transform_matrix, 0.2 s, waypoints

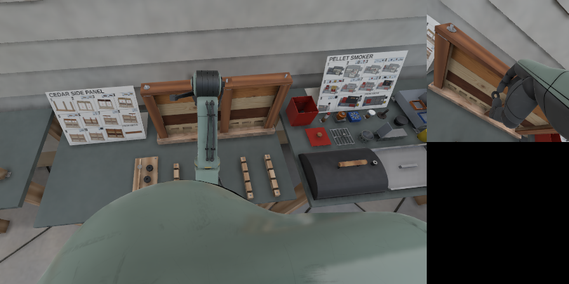R 603 -193 1064, 3 1 -100, 95 -30 3, 6, tips 22 38 129, 24 72 131, 8 53 79, -13 51 70. Base. Head -24 60. Camera 91 -27 1688, 46 -20 -87, -40 -92 0
matrix: 0.300 0.953 0.031 0.603 0.954 -0.301 0.008 -0.193 0.017 0.028 -0.999 1.064; gripper: 0.006; thumb: 0.022 0.038 0.129; index: 0.024 0.072 0.131; middle: 0.008 0.053 0.079; ring: -0.013 0.051 0.070
base: 0.000 0.000 0.000
head: -0.414 1.045

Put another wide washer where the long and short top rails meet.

matrix: 0.302 0.953 0.030 0.618 0.953 -0.303 0.004 -0.235 0.013 0.027 -1.000 1.092; gripper: 0.000; thumb: 0.022 0.042 0.128; index: 0.025 0.069 0.129; ring: -0.014 0.051 0.069
